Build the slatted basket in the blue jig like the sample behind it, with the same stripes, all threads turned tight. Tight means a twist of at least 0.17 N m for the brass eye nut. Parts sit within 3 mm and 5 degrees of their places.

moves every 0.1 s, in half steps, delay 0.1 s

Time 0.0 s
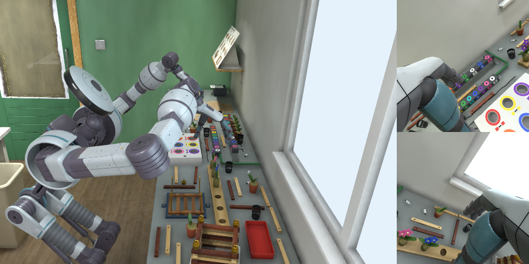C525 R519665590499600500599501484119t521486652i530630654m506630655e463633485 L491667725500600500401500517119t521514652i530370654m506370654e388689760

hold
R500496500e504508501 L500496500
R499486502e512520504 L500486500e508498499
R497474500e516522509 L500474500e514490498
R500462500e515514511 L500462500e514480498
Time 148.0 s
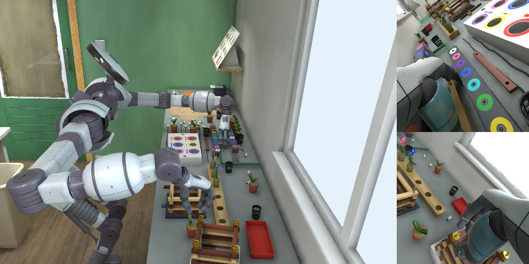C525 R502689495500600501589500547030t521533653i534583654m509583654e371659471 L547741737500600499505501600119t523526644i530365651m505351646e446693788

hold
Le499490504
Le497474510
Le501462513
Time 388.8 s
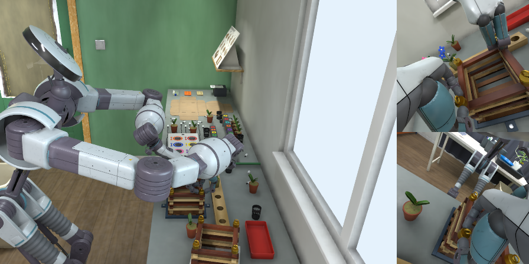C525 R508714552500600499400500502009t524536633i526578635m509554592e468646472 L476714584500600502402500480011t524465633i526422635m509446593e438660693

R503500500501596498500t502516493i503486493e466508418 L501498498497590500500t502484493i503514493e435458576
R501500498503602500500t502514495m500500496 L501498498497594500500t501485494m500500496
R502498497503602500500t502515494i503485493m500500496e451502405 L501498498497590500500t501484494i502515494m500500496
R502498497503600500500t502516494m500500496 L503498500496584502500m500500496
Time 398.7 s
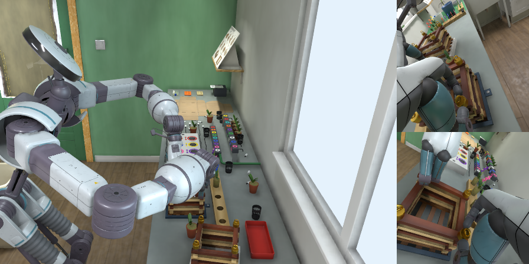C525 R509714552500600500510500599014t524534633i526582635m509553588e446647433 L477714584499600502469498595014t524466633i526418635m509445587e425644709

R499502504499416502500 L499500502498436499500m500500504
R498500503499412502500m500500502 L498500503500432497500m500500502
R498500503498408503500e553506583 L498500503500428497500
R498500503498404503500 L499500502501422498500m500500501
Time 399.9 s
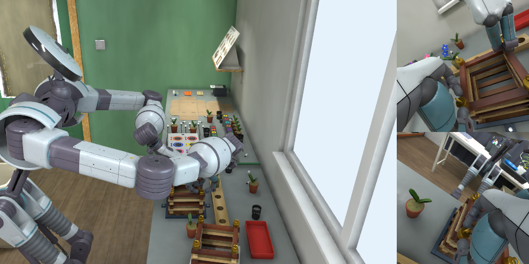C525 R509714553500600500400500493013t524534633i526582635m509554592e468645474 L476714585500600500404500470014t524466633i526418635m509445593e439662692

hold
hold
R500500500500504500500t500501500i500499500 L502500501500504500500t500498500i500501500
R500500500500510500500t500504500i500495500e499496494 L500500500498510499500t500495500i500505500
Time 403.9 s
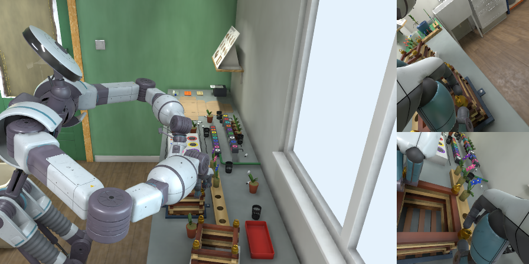C525 R509715552500600499539500592016t524532633i526581635m509556579e443648430 L477715583500600502498498600015t525466633i526418635m509444579e429649705

R502502501500430503500m500500507e528508533 L499500502498432499500m500500507e468504526
R499504502500424503500t500501500m500500507 L499502502498436499500m500500507
R499500502499420502500m500499506e540514554 L499500502498436499500t499499500m500501506
R498500503499414502500m500499505 L499498502500434497500m500501506
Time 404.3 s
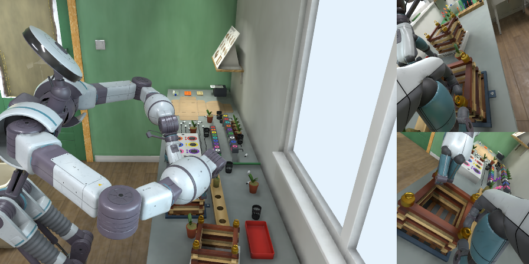C525 R509715552500600500487500599014t524534633i526582635m509555588e448650437 L477715584500600501451499587015t525466633i526418635m509445588e422649710

R498500503499410502500m500500503e553510581 L498500503501430498500
R498502503498406503500 L498502503501424498500
R498500503496404502500e553492593 L499500502501418498500
R498502503496400502500 L497500500501408498500
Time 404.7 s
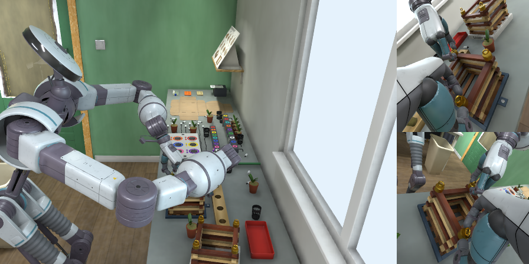C525 R509714553500600501428499570014t524534633i526582635m509555592e457653452 L477715584499600500413499550013t524466633i526418635m509446593e422653709

R497500500497396500500e546484593 L497500500502400497500
R497502500497406500500 L498502499504406498500e571546416
R498498499494426501500e528464563 L498498499504426498500
R498496499494452501500e519458541 L498498499504452498500
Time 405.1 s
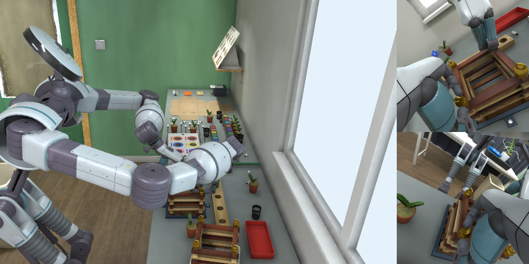C525 R509715553500600502400499507014t524534633i526582635m509555592e466650469 L477715584500600499401500485014t524466633i526418635m509446593e433663697

R497498500497478500500 L497500500503478500500
hold
R500500500
hold
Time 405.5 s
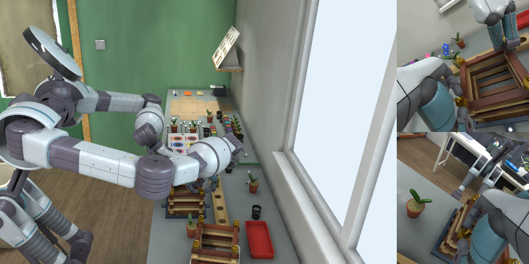C525 R508714553499600501400499492014t524534633i526582635m509555592e468645474 L476714585501600500405500470014t524466633i526418635m509446593e438666691

hold
R500500500498506499500t500502500i500498500 L500500500503506500500t501499500i500501500
R499500502498512499500t500505500i500495500 L498500499503512500500t500496500i500505500
R500500500500520500500 L498500499500520500500
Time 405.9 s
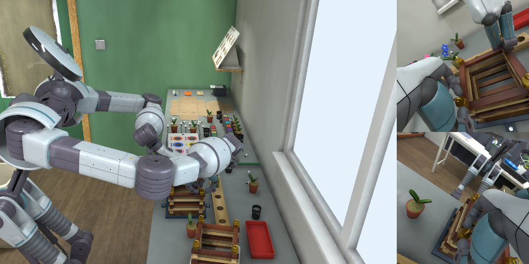C525 R509715553500600500400500495012t524535633i526581635m509555592e468645474 L476714584501600501404501473013t524465633i526419635m509446593e438666691

R500500500500532500500t500501500i500496500e493502480 L500500500499532502500t500501500i500505500
R501502498500560500500t501503498i501497498m500500499 L503500500499558502500t501498498i501503498m500500499
R501502498500588500500t502509495i502491495m500500496e470510426 L503500500499584502500t501490496i501508496m500500496e441456574
R502502497503604500500t503516492i503486492 L500500500499596502500t502483493i503513493
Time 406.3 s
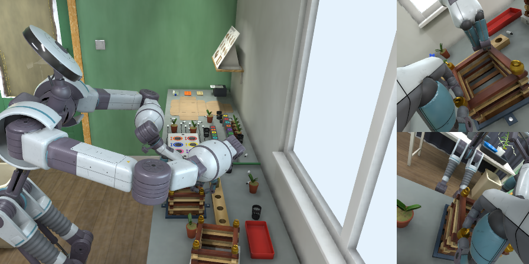C525 R509715553500600499404500529008t524537633i526577635m509555592e466646469 L477715584500600502400500506009t525464633i527423634m509446592e433662697

R502498497503606500500m500500496e452504400 L501496498497596500500m500500496e442456562
R502498497503604500500t502516494i502485493m500500496 L501496498497588500500t501483493i503515493m500500496
R502498497504600498500m500500496e446490408 L503498500496580502500m500500496e474460528
R500498497504594498500i503485493m500500496 L503498500496574502500i502516492m500500496
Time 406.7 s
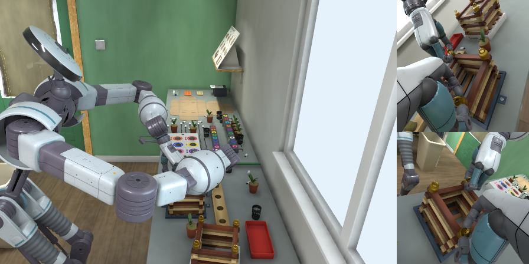C525 R509715553499600498451501587006t524539632i526577634m509555586e458647450 L477715584501600503425499567007t525462633i527423635m509446586e423653709

R500500497504588498500m500500496e452472427 L502498497496570502500i502515493m500500496
R500500497504582498500t503514494i503486493m500500496 L502498497499568502500t500486494m500500496e518466493
R498500499504574498500t503512495i502488494m500500496 L501498498499568502500i503513493m500500496
R498500499503566500500m500501497 L502498497500568503500t500487495i502513494m500499497
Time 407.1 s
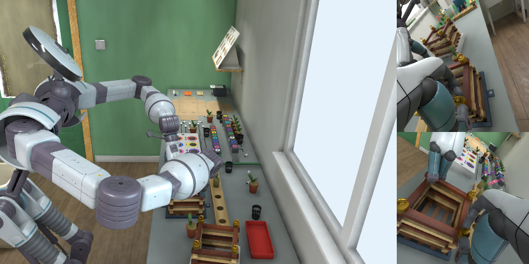C525 R510715552499600499512501599006t523539632i527576635m509555581e449641436 L477715584501600502468499595007t525461633i526423635m509446581e423647710

R498500499501562498500t502511496i501489495 L501498496500572503500t501488495i502512494
R497500500501560498500t502510496e485504484 L502498497500578503500t501489496i502511495m500499499
R497502500501560498500i502490495e483542485 L500498497500584503500t500490496
R497502498501564498500e486564492 L501498496500588503500i502510495
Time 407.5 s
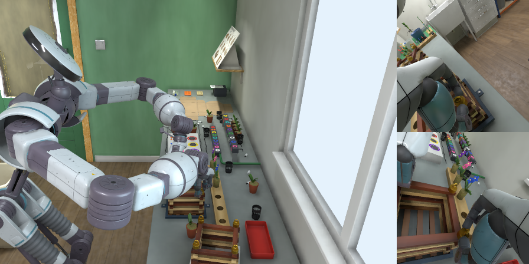C525 R509714552498600499555501583007t523538632i526576635m509556579e445638431 L477715584501600501522499597007t525461633i527423635m509444579e430648705

R497502500500572497500t503509497i502491496e492576501 L499498494503592502500t500491496
R497502500500582497500i501491496e501584518 L498498496503598502500
R497502500500580497500 L498498496502590501500i501509495
R497502500500568497500 L498498496502570501500e547498435
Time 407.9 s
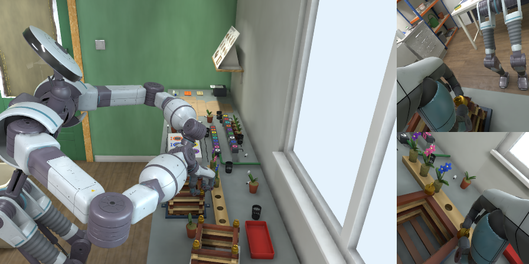C525 R509715551498600501591501542007t524538632i527576635m509556579e443652431 L476715583501600500579499562008t525462633i527423635m509444579e442650691

R498500503497546498500 L500498497503544502500
R498500503497522498500 L498498499504520501500
L500498500503506500500i502510495
R499502502 Lt500490496
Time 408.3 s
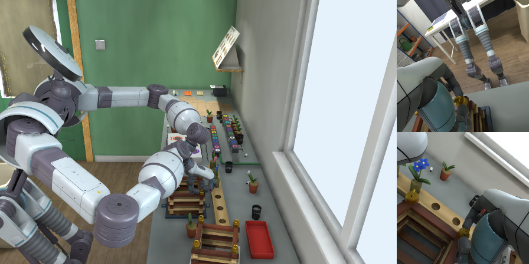C525 R509714551499600500599501516007t524538633i526576635m509556579e446657436 L476715583500600501592499538008t525462633i526423635m509444579e448650683

hold
R499502502500496500500t501504499i501496498 L500498500500498500500t500495498i501505498
R500502503500492500500t500501500i500499500 L500498500500492500500t500501500i500501500
R500502503498472499500t500499500i500501500 L500498500500470500500i500499500e485496524
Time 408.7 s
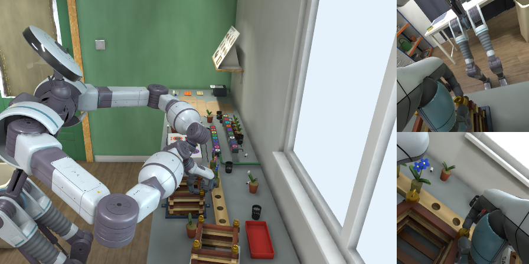C525 R509714551499600501598500517008t524538633i527576635m509556579e446657436 L476715583500600501592499539008t525462633i527423635m509444579e449650683

R502502501497442500500 L503498500500438500500
R502502501499424502500t500499500i500501500 L503500502500416500500t500500499i500499500e448498568
R502500501502422501500i500501500 L502500504498408499500t500501500i499499500
R502500501503424500500t500496500i500503499e493464482 L500500503498406499500t500503500i499497499e434490573
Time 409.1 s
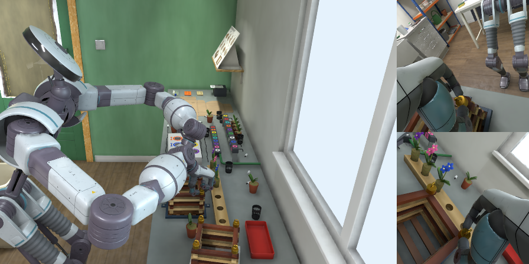C525 R509715552499600499582501557010t524536633i526578635m509556579e443654432 L477714583500600502564498577010t525464633i526421636m509444579e442650691

R503500500503430500500t500496500 L500500503498410499500i499497499
R504496501502434501500t500498500m500500501 L500500503497414498500m500500501e443480557
R502500501500434503500t500501500i499502500m500499506 L500500503497420498500i500499500m500501507
R502500501502432501500i499501501m500498509 L500498503497426498500m500500507
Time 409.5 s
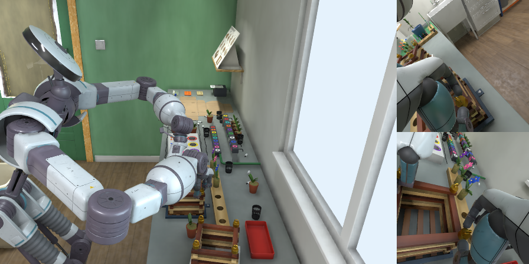C525 R509715552500600499544501590015t524533633i526581634m509556579e443649430 L477715583500600502504498600015t525466633i526418635m509444579e430646704

R500502503502430501500m500498509e525512531 L499500502498430499500t500499500m500500507
R500500503500426503500m500500507e535506540 L499500502498436499500m500500507e473510520
R500498503499422502500m500501505 L499500502500438497500m500501506
R499500504499418502500 L499502502500436497500m500501504
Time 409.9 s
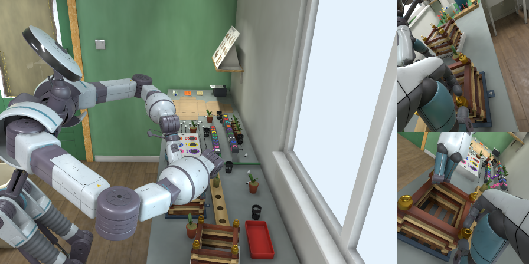C525 R509715552500600500493500600013t524534633i526582635m509554590e447650436 L477714584499600501455499590014t525466633i526418635m509445590e424645710

R499500504499412502500e550510574 L499500502500432497500m500500502
R498500503498408503500 L499500502500428497500
R498500503498404503500e554496592 L499500502501420498500
R498500503497402500500m500500501 L499500502501412498500
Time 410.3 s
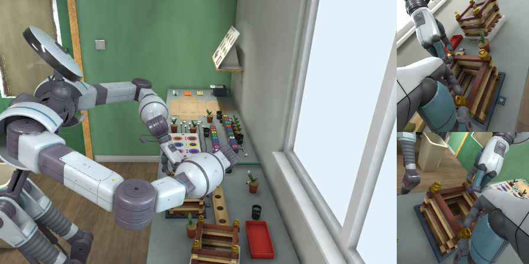C525 R509715553500600501434499575013t524534633i526582635m509555592e456653450 L477715584499600501417499556013t525465633i526418635m509446592e423651710

R499498502497398500500e546484596 L499500502502402497500e560540438
R497500500496400502500 L497500500502400497500
R497498500494416501500e531472572 L496500499504416498500
R498502499496440499500e525460551 L497502498506440499500t499500500
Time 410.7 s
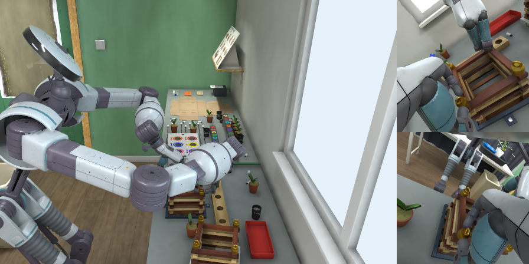C525 R509715553499600502401499513013t524534633i526582635m509555593e465651468 L476714584500600499401500490013t525466633i526418635m509445593e433659699

R500496500496468499500 L498498499504470498500
L498500499503490500500
L500500500
R500500500500500500500
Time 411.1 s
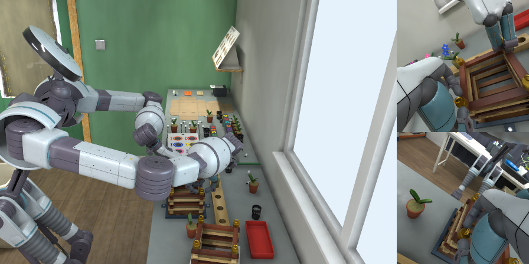C525 R508714553500600500400500492013t524534633i526582635m509555593e468646474 L476714584501600500405501470014t524466633i526418635m509445593e439663691

hold
R500502500500502500500t500502501i500498500 Lt500498500i500501500
R500500500500506500500t501504501i501495500 L499500502500506500500t500495500i500504501
R500500500500512500500 L499502502500512500500t500498500
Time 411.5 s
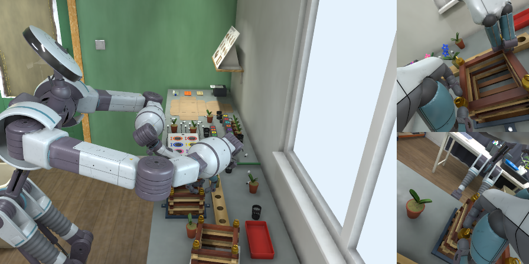C525 R508715553499600500400499493012t524535633i526581635m509555593e468646474 L476714584501600501404501471013t524465633i526418635m509445593e439664690

R500500500500520500500t500503500i500496500e497498488 L500502503500520500500t500501500i500505500e487484521
R500502500500534500500t500502498i500497498m500500499 L502500501500534500500t501498498i501503498
R503502500500564500500t501509495i502491495m500500496e481506451 L503500500500562500500t501491496i501508495m500500497
R503500500500590500500t502515493i503486492 L501500498499586502500t502484493i503513493m500501496
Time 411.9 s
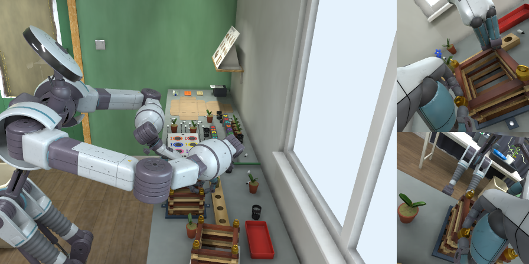C525 R509715553500600499401500514008t524537633i526577635m509555592e467647472 L476715585500600502400501491009t524464633i526423635m509445592e436661695

R501498498503600500500t502515493i503485493m500500496e459510410 L501498498499594502500t501484493i502513493e435456572
R502498497503602500500t502516494i502484493m500500496 L501498498497592500500t502483494i503515494m500500496
R502498497503600500500m500500496e448498405 L501498498497586500500m500500496
R502500497504598498500t502515494i503485493m500500496 L501498498496580502500i503515493m500500496
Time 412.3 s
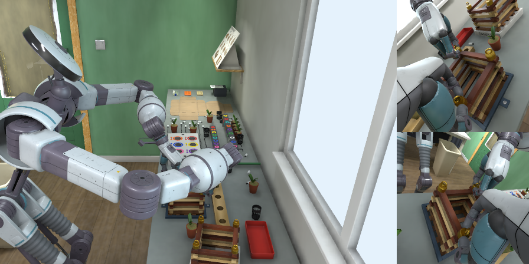C525 R509715553499600498436501577006t524539632i526576635m509555587e460648455 L477715584501600503417499555006t524461632i527423634m509446587e425653708

R502500497504592498500t502513494i502487493m500500496e447484417 L501500498498572503500t501485493i502515493m500500496
R500500497503588500500t502512495i502488494m500500496 L501500498498568503500t501487494i501514493m500500496e504466501
R500500497501582498500t502511496i502489495m500500496 L501500498499568502500i502513494m500500496e515462493
R500500497502572497500t502510496 L501500498499566502500t501488495i502512495m500499497
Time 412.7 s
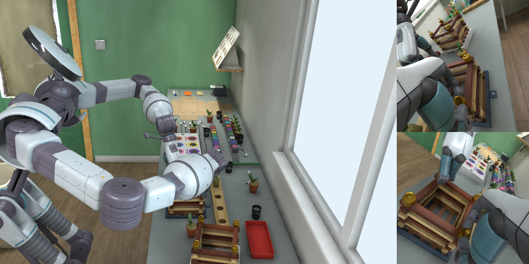C525 R509715552498600499498501600006t524539632i526577635m509555582e450644439 L477715584501600502456499590006t524461633i526423635m509446582e422646711

R500500497502564497500t502509496i502490495m500501498 L501500498500564503500t501489495i502511495m500499498
R498500499501562498500t502509497 L502500497500570503500m500499498e528538471
R498500499501560498500t502508497i502491495m500501499e484500481 L501500498500576503500t501490496m500499499e533556462
R497500500501560498500e483540485 L500500497500582503500i502510495
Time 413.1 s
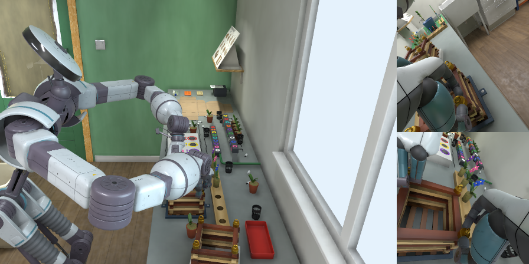C525 R509715552499600499545501589007t524538633i527576635m509556579e445638432 L477715584501600501506499600007t524461633i526423635m509445579e427646707

R498502499501564498500i501491496e486564492 L498500496500588503500
R498500499500572497500e492574504 L499500494502592501500t501490496
R498500499498582499500e502584521 L498500496503596502500
R500500500500582497500 L498500496503590502500
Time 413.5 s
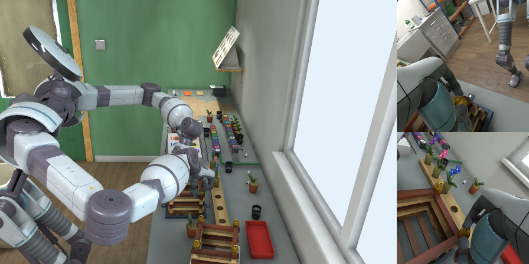C525 R509715551498600500582501557008t524538633i526576635m509556579e442649430 L477715583501600500565499576007t524461633i527423635m509444579e437652696

R500500500500568497500 L498500496503572502500
R499500502498548496500 L498498499503548502500
R499500502497524498500 L498498499503524500500
hold
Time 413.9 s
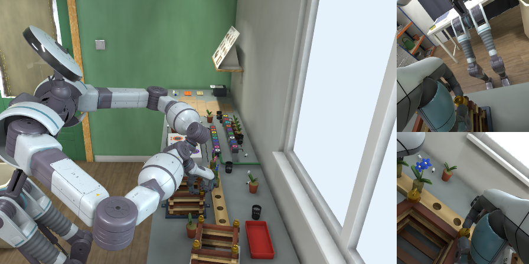C525 R509715551500600501599500517008t524538633i526576635m509556579e445659435 L476715583500600500592500539007t524461633i527423635m509444579e447653684

hold
R502500501498494499500t501507498i501493497 L500500500502494501500t501492497i501508497
R502500501500484500500t500503499i500497499 L500500500502484501500t500497499i500503499e495494511
R502500501500456500500t500499500i500501500 L500500500500454500500t500501500i500499500
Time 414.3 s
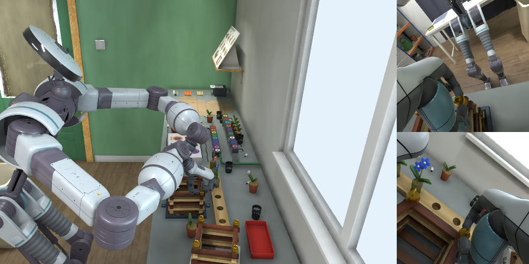C525 R509715551500600500598500519008t524538633i526576635m509556579e445659436 L476715583500600501591499541008t524461633i526423635m509444579e448653683

R502500501499426502500e478474466 L502500501501422498500e453498565
R500500503500416500500t500499500i500501500 L500500503500404500500i500499500
R503498502501418498500t500499500e493450480 L502500504498400499500t501500500i500499500e432490579
R503498502502422501500t500497500i500502499e508428493 L502500504497404498500t501502500i500497500
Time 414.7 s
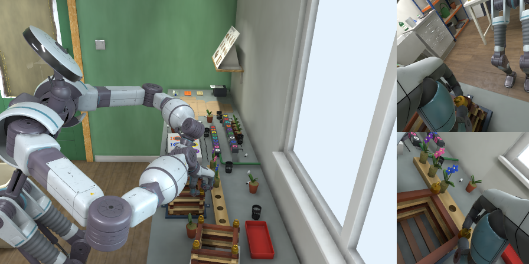C525 R509715552499600499577501564010t524536633i526578636m509556579e442655431 L477715583500600502555498584010t524463633i526421635m509444579e440652694

R504496501502430501500t500496500i500503499e513436502 L502498504497410498500t501503500
R503498500502434501500 L500500503498416499500t500502500
R502502501502434501500t499500500i500502500m500499505 L499500502498424499500i499499500m500501506
R502500501502434501500t500502500m500498509 L500498500497432498500m500502509
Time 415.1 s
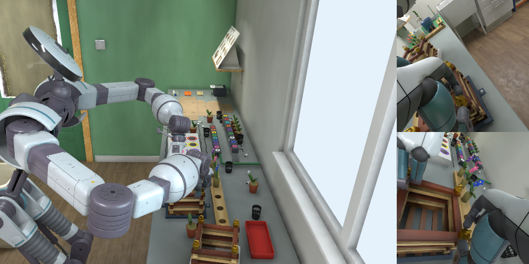C525 R509715552500600499535501594016t524532633i526581635m509556579e444644431 L477715584500600502493498600014t525466633i526419635m509444579e428649706

R500500503500428503500m500498509 L499500502497434498500m500502509e468510524
R500500503499420502500m500500507 L498502503500434497500m500500507
R499502504499414502500m500500505e544518562 L500502503500434497500m500499505
R498502503499410502500 L500500503500430497500
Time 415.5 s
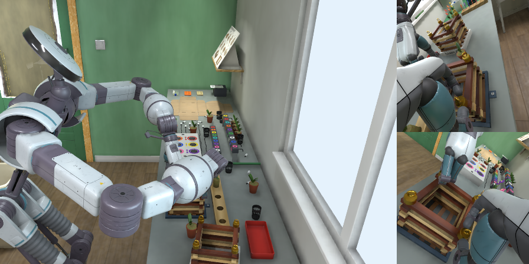C525 R509715552500600500481500598013t524534633i526582635m509554590e449650438 L477715584500600501447499585013t525466633i526418635m509446590e422649711

R498500503499404502500m500500502e553506586 L499500502501424498500m500500502
R498500503496402502500 L499500502501418498500
R498498503496402502500e552492595 L499500502501412498500
R496502502496400502500 L498502503502404497500
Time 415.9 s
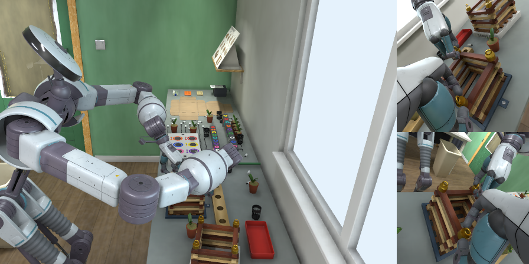C525 R509715553500600501422499563013t524534633i526582635m509554592e459652454 L477715584499600501410499543013t525466633i526418635m509446593e423655708

R497500500497400500500e541484590 L497500500502400497500e569550419
R499498502497416500500e531470572 L498498499502416497500
R500496500496438499500m500500501e524456552 L498498499504438498500
R498498499496466499500 L498500499506466499500
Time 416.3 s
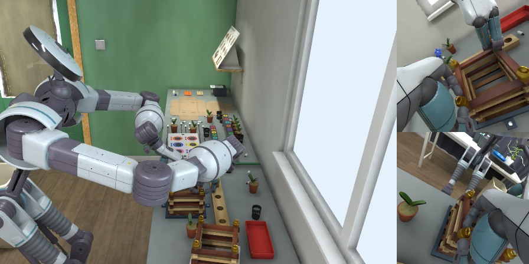C525 R509715553499600502400499503013t524534633i526582635m509554592e467649471 L476714585500600499402500480013t525466633i526418635m509446593e434665695

hold
R500500500497498500500 L500500500503498500500
L500500500
Rt500501500i500499500 Lt499498500i500502500
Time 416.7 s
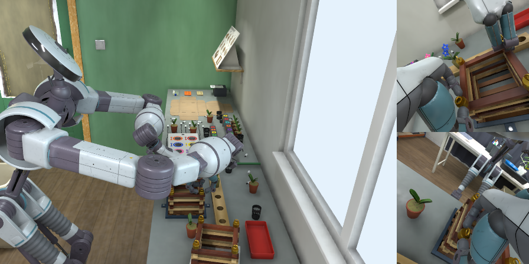C525 R508715553499600500400499493013t524534633i526582635m509554593e468645474 L476714584501600501405501470013t525466633i526418635m509446593e438667690

R500500500500504500500t500504500i500496500 L500500500500504500500t500495500i501505500
R500500500500510500500 L500500500500510500500
R500500500500520500500t500504500i500496500e497496488 L500500500500518500500t500500499i500501499
R500500500500532500500t500501499i500498499 L500500500500532500500t501495497i501505497m500500498
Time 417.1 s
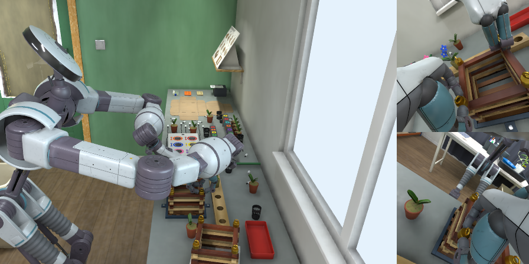C525 R508715553499600500400499498009t524537633i526579635m509554593e468645474 L476714584501600501403501475009t524463633i526422636m509446593e438667691

R501500498500560500500t501507497i501492497m500500497 L503500500499558502500t501488495i502511494m500501496e459468557
R501502498501590498500t502514494i503487493m500499496 L503500500499584502500t502484494i503514493
R501498498501604498500t502516493i503486493m500499496e458508408 L501498498497596500500m500500496e435452576
R502500497503606500500t502517493i503485493m500500496 L501498498497596500500t501484493i502515493m500500496
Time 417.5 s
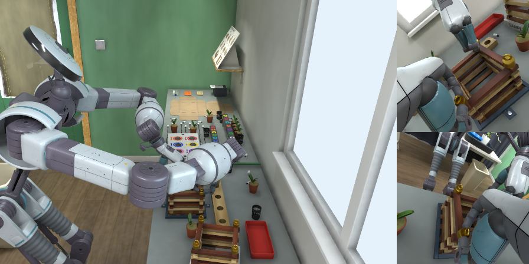C525 R509715553500600499412501547006t524538632i527576634m509554590e465646465 L476715584500600502403499523006t525461632i527423634m509447589e430661701

R502500497503602500500m500500496e446496401 L501498498497588500500m500500496
R502500497503598500500t503516494m500500496 L503498500497580500500i503516493m500500496
R502500497504594498500t503515494i502486493m500500496e447482417 L503498500497574500500t501485494m500500496
R500500497504590498500t503513495i502487494m500500496 L501500498497570500500e503466502
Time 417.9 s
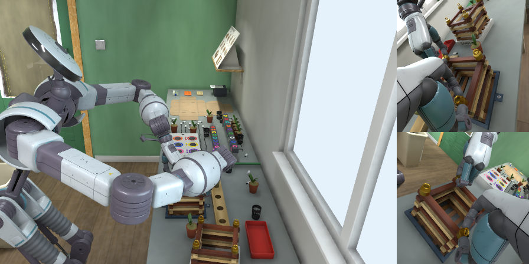C525 R509715552499600498467501594005t524539633i528576635m509554585e455645446 L477715584501600502435499576006t525461632i527423635m509446584e421652710

R500500497504582498500t502512495i501488495m500500496 L501500498499568502500t501486494i502514493m500499497e516466492
R498500499503572500500t502511495i501489495m500501497 L501500498499568502500t502488495i502513494
R498500499501566498500t502511496i501490495m500501498 L501500498500568503500t502489495i502512494m500499498
R498502499501562498500t502510496i501491495m500502498 L501500498500572503500t501490496i502511495m500499498
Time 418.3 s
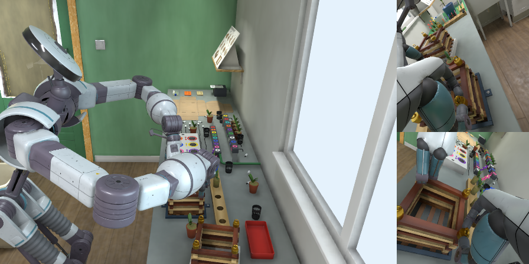C525 R509715552498600499524501597006t523539633i527576635m509554580e447639434 L477714584501600501480499598006t525461633i527423635m509445580e424647710

R498502499501560498500t502509497i501492496e483502480 L500500497500578503500i501510495
R497502500500562497500e483540483 L500500497500584503500t500491496
R498502499500564497500e485564489 L500500497502588501500t501491497
R498502499500572497500t503509497e492576501 L498500496502592501500
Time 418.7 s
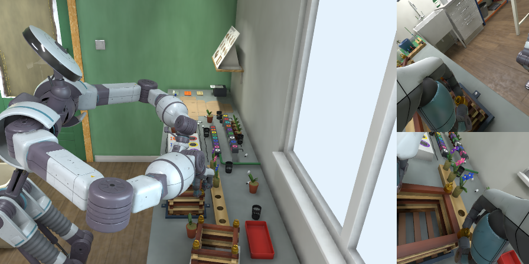C525 R509715552499600500565501576007t523539633i526576635m509556579e444639430 L477714583501600500538499593007t524461633i526423635m509444578e432649702

R497502500500582497500e501584518 L498500496502596501500
R497502500500580497500 L497500498502588501500
R500502500500568497500 L498502499503570500500
R499502502498546499500 L498502499504544501500t500491496i501508496
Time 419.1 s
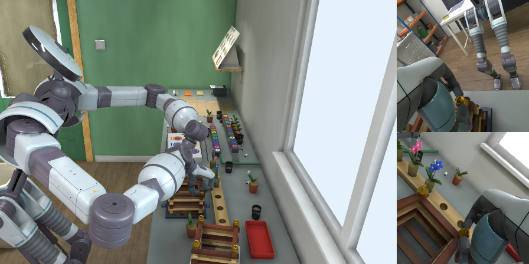C525 R509715551499600501595501530007t523538633i526576635m509556579e444654433 L476714583501600499586500551007t525462633i526424635m509444578e444651688

L500500500504520501500
R500502503497506498500
hold
hold
